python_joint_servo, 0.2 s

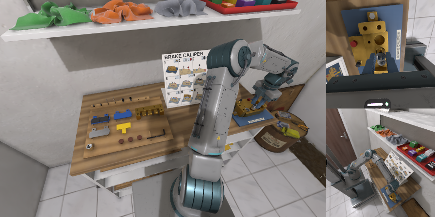R joints 25 44 -54 87 37 68 4, 348 -481 83, 0 0 -100, -100 0 0, 24. Torso joints 462. Base. Head -15 49. Camera -1 129 611, 64 -17 -75, -26 -96 0
arm.servo_j([0.445, 0.773, -0.939, 1.515, 0.649, 1.194, 0.075])
arm.gripper.move(0.024)
torso.move(0.462)
base.move(0.000, 0.000, 0.000)
head.move(-0.266, 0.848)

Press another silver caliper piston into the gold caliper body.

arm.servo_j([0.446, 0.778, -0.934, 1.523, 0.653, 1.183, 0.071])
arm.gripper.move(0.001)
head.move(-0.263, 0.848)
